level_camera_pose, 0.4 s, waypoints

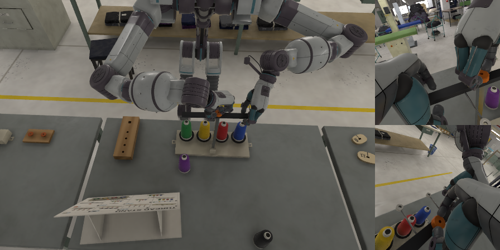R 132 769 603, 6 100 4, 89 -7 46, 11, tips 23 36 134, 27 80 136, 8 56 87. L 236 788 601, -35 93 -12, 3 13 99, 21, tips 24 -29 134, 25 -87 135, 9 -54 93. Base. Camera 1850, 0 81 58, 100 0 0
R533692401506600504589493546011t500500500i500500500m500500500 L559697400465593488503513599021t500500500i500500500m500500500 B500500500

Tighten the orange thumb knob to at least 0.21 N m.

R533692401505600504589493546017t498497499i502505499m500500499 Lm499500500
